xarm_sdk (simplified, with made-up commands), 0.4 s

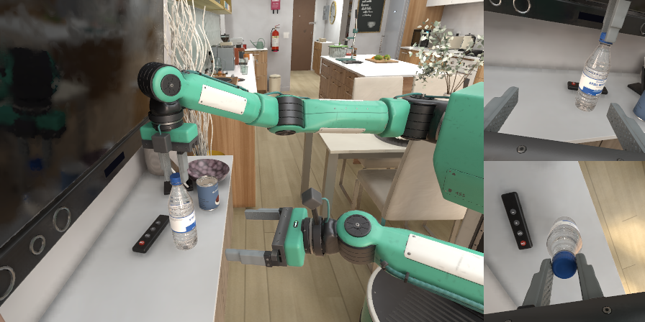R 760 -453 910, -1 -1 -100, -62 78 0, 29. L 718 -261 848, 58 -80 -17, -81 -59 1, 110. Camera 968 92 1214, -53 -73 -44, -80 60 -3
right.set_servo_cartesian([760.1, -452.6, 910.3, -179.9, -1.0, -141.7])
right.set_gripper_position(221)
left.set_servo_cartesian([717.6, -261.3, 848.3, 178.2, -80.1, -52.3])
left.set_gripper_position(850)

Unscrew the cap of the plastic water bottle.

right.set_servo_cartesian([767.2, -421.7, 912.2, -179.7, -0.9, -141.7])
right.set_gripper_position(139)
left.set_servo_cartesian([717.4, -261.2, 848.4, 178.1, -80.2, -52.2])
